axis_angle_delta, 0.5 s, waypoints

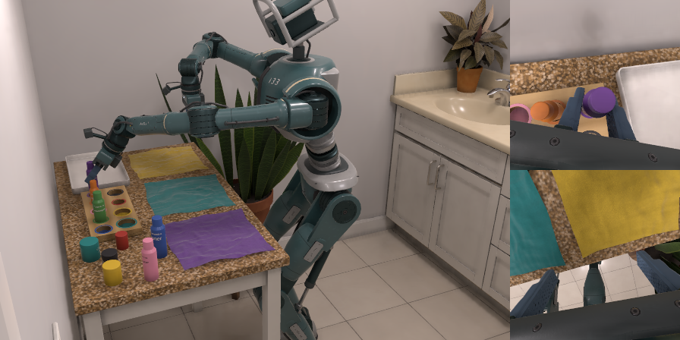R 365 -176 160, 0 0 -100, 11 -99 0, 110. L 707 34 85, 60 -10 -79, -17 -99 -1, 30. Base. Camera 478 1645 785, -17 -90 -40, -98 19 -1

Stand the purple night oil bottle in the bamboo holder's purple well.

right position: 0.1 0.1 0.0
left position: 0.2 0.0 -1.2; rotation: -0.11 -0.99 -0.06 0.2; gripper: 2.7
base: 0.0 0.0 0.0
